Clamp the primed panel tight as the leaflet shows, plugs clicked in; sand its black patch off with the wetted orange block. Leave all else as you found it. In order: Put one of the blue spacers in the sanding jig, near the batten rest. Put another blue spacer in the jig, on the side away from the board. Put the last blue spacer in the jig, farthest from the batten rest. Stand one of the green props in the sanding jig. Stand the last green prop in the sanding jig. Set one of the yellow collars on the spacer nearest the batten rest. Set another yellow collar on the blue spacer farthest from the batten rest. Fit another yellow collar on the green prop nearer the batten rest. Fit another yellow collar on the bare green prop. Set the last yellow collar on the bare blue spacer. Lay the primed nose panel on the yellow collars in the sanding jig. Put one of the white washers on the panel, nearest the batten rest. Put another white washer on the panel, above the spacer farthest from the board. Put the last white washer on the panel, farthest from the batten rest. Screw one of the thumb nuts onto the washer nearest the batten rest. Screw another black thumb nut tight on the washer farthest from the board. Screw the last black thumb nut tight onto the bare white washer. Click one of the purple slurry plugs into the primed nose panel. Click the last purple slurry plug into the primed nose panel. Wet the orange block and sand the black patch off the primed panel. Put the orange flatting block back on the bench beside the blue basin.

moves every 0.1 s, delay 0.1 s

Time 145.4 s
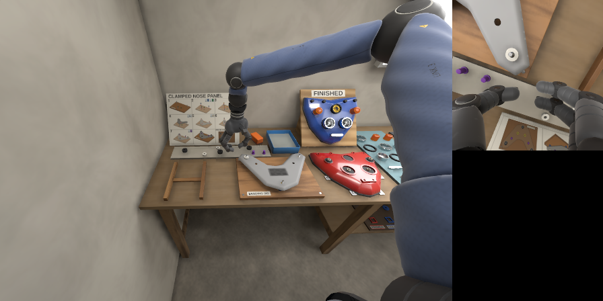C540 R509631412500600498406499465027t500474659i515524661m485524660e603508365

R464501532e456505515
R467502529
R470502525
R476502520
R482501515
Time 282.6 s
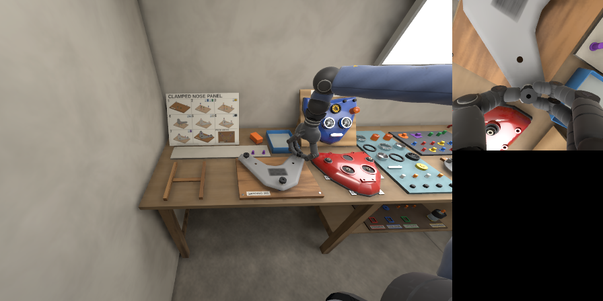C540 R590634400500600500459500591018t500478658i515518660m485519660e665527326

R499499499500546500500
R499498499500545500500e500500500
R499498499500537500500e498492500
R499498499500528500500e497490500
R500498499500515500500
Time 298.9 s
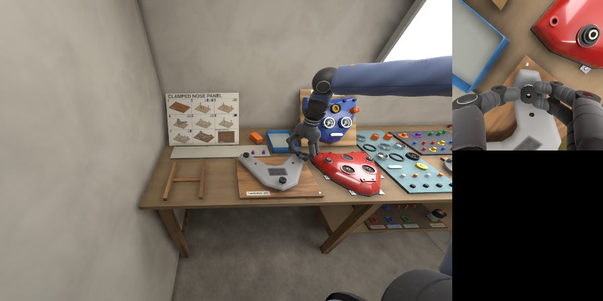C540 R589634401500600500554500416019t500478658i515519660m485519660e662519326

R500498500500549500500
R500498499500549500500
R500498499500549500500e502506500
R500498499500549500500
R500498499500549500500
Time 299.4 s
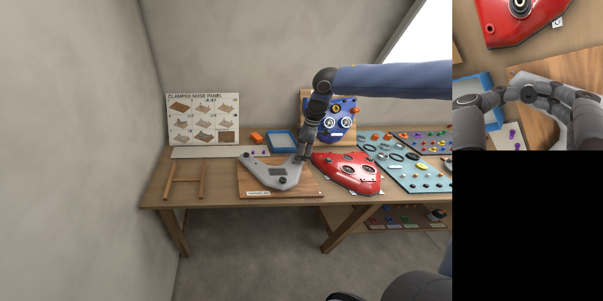C540 R590634401500600499475499403019t500478658i515519660m485519660e663522326

R500498499500549500500e502507500
R500498499500550500500
R500498499500549499500e501503500
R500498499500548500500
R500498499500548500500
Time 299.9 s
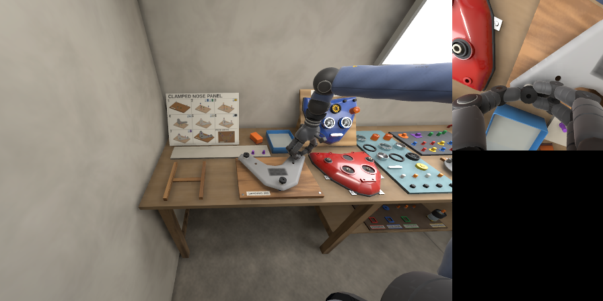C540 R590634400500600500405500470019t500478658i515519660m485519660e664524326

R500498498500547500500e501504500
R500498498500547500500
R499498498500547500500
R499498498500546500500e500504501
R499498498500547500500
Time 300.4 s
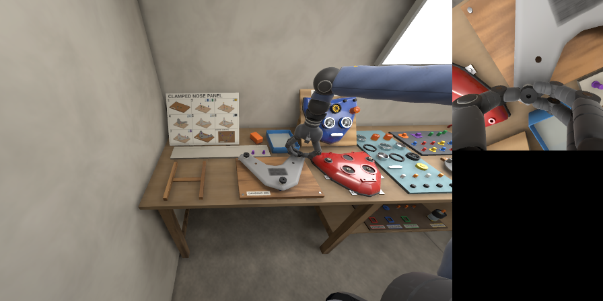C540 R590634400500600500417500555018t500478658i515519660m485519660e665527326

R499498498500547500500
R499499498500546500500e500504501
R499499499500546500500
R499498499500547500500
R499498498500543500500e499500501
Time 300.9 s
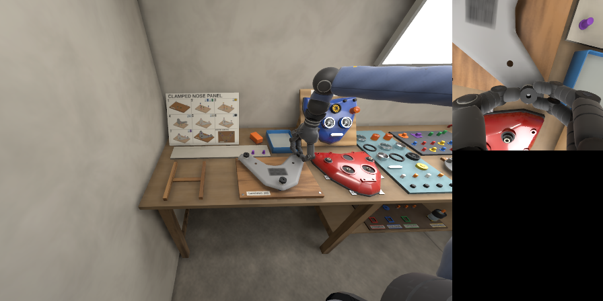C540 R590634400500600500489500599018t500478658i515519660m485519660e665528326

R499498499500535500500e497489500
R499498499500524500500
R499498498500511500500
hold
hold
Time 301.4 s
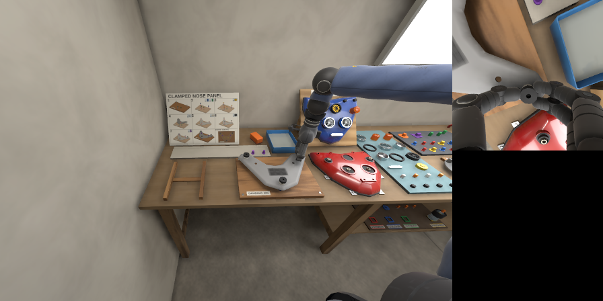C540 R589634400500600499542500591018t500478658i515519660m485519660e665526326

R499498498500498500500t500505498i500495497m500495498
R499498499500495500500t500502499i500498499m500498499
R500498499500489500500t500499500i500501500m500501500
R500498499500481500500t500498500i500502500m500502500e500499500
R500498499500469500500t500497500i500503500m500503500
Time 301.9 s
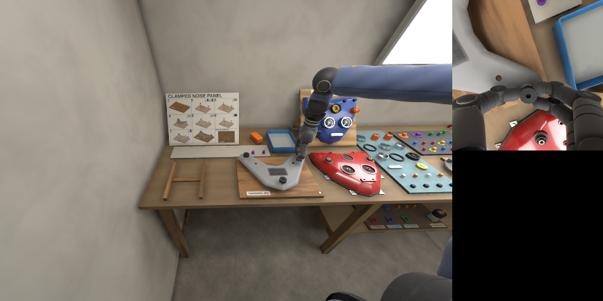C540 R589634400500600499535501594020t500477658i515519660m485519660e664526326

R500498499500458500500t500496500i500504500m500504500e500497499
R500499499500453500500t500496500i500505500m500505500
R499499499500453500500t500498500e500496499
R499498499500454500500
R500498499500453500500t500501501
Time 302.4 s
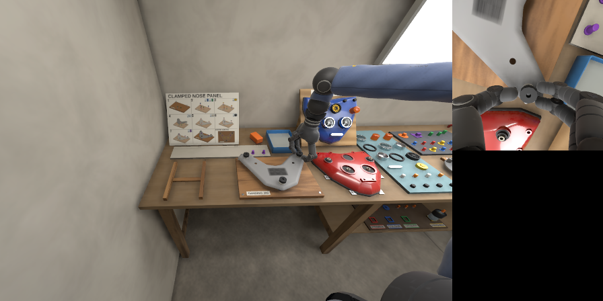C540 R590634400500600499471501596030t500472658i515525660m485524660e664524326

R500499499500453500500e501499499
R500499499500453500500
R499498499500453500500e499495500
R499498500500453500500
R499497500501453500500e498495500
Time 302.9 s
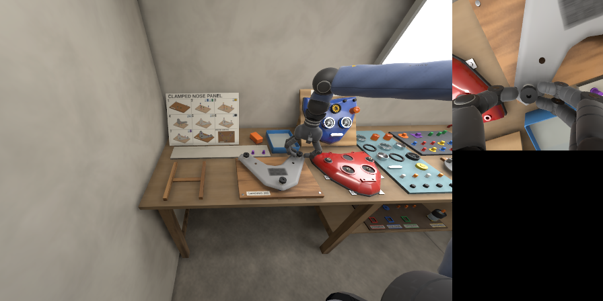C540 R590634400500600499408501538031t500473659i515526660m485526660e663522326

R499498500501453500500
R500498499500453500500
R499499499500453500500e498497501
R499499500500453500500
R498498500500453500500e498495501
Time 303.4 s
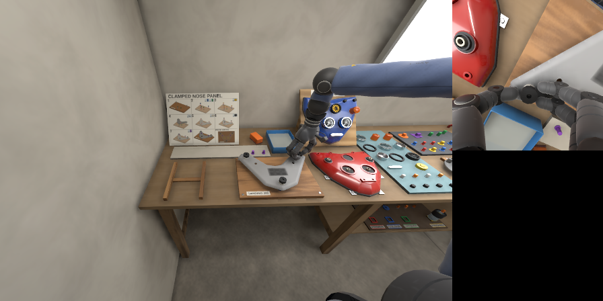C540 R590634400500600499416500445031t500473659i515526660m485526660e662519326

R498498499500452500500
R498498499500451500500e499496500
R499499499500452500500
R499498499501451500500e498495500
R498498499501451500500
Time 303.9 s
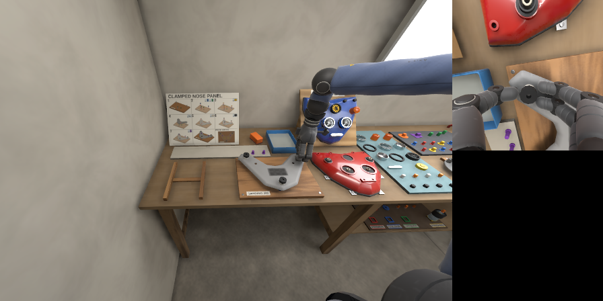C540 R590634401500600499482499402031t500473659i515526660m485526660e661516326

R498498498500451500500e497495501
R499498498500450500500
R499498499500451500500e498495500
R499498499500453500500
R498498499500461500500e503508501
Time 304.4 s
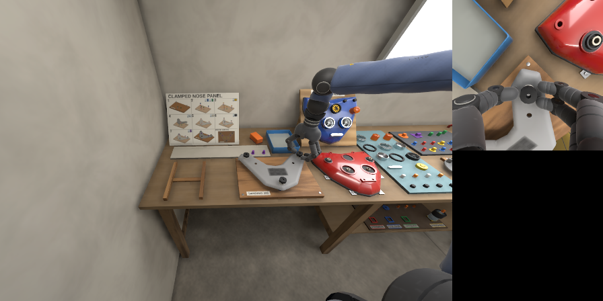C540 R589634400500600499574499433031t500473659i515526660m485526660e660513326

R499499498500472500500
R500499498500485500500
hold
hold
Rt500501500i500499500m500499500
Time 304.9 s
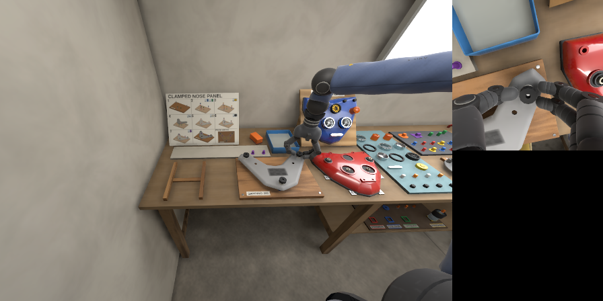C540 R589634400500600499596500471031t500473659i515526660m485526660e660514326

R499499499500502500500t500505500i500495500m500495500
R499499499500503500500
R499498499501504500500t500504500i500495500m500495500
R498498499501505500500t500498500i500495500m500495500
R499498499500506500500i500495500m500499500
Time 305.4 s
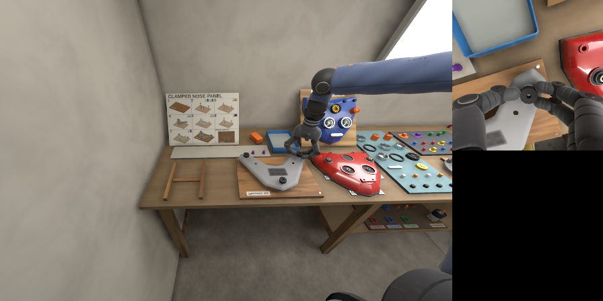C540 R589634400500600499594500467022t500477659i515522660m485521660e660514326

R499498499500508500500t500504497i500497498m500497498
R498499499500515500500t500514492i500491494m500489494
R498499499500524500500t500521488i500484491m500483491
R499498499500535500500t500520488i500482490m500481490
R500497499500544500500t500521489i500481491m500480490e502506500
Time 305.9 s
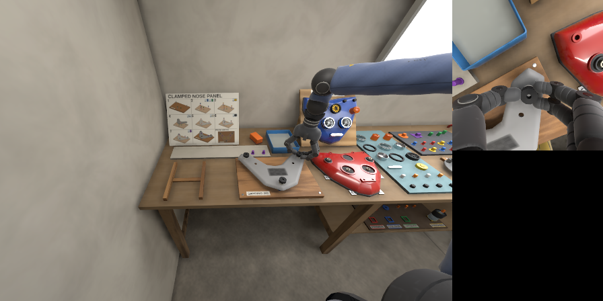C540 R589635401500600500584500445017t500479657i515519659m485519659e661516326

R499497499500548500500
R499497499500548500500t500521488i500483491
R499497499500547500500e501506501
R499497499500547499500
R499497499500548499500
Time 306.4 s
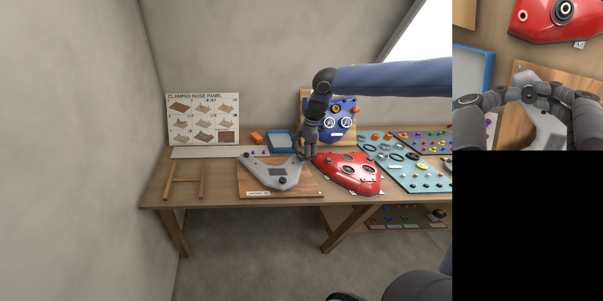C540 R589634401500600499514499401016t500480657i515518659m485519660e662519326

R499497499500548500500e502506500
R499497499500548500500
R499497499500548499500
R499497499500548499500e502505500
R499497499500547500500
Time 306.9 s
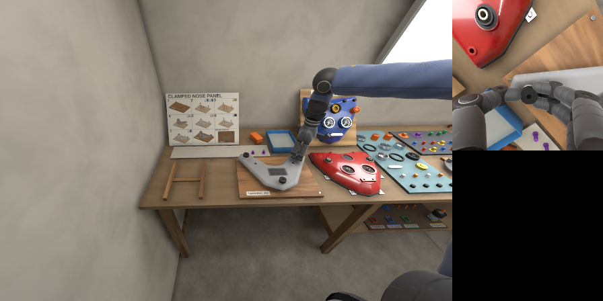C540 R590634400500600499431499428016t500480657i515518659m485519660e663522326

R499497499500548500500e503506499
R499497499500548500500
R499497499500548499500e501504501
R499497499500548499500
R499497499500548500500e501504500
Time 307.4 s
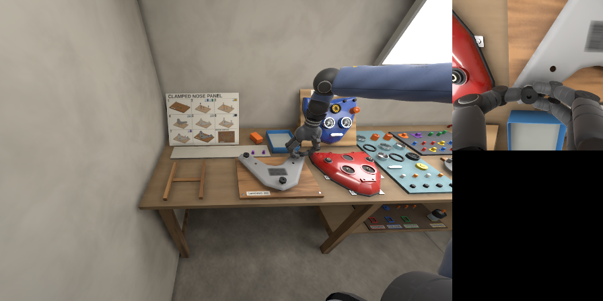C540 R590635400500600499400500498016t500480657i515518659m485519660e664524326

R499497499500548500500
R499497499500548500500
R499497499500546500500e501504500
R499497499500542500500
R499497499500531500500
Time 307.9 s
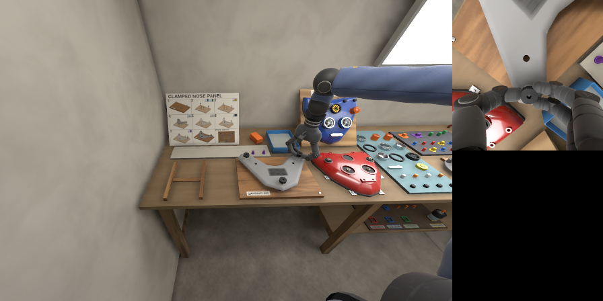C540 R590635399500600499442500581017t500480657i515518659m485519660e665526326

R499497499500520500500
R499498499500499500500
hold
hold
hold
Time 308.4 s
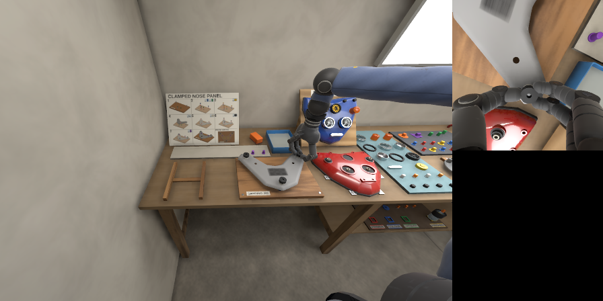C540 R590635400500600500461500592016t500480657i515518659m485518660e665527326

hold
Rt500519489i500483492m500483491
R499497498t500509496i500492497m500492497
R499496498t500499500i500499500m500499500
Rt500498500i500501500m500501500
R499496498t500497499i500502499m500502499
R499495498t500497499i500503499m500503499
